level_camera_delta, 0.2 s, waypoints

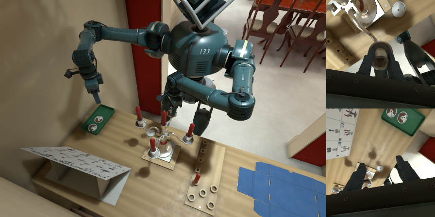R -302 600 580, 0 100 1, -30 -1 95, 66. L 58 726 596, -2 100 -4, -36 3 93, 30. Base. Camera 961, 1 77 64, 100 -1 0

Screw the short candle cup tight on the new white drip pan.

R500500500 L500499502499560498492 B500500500
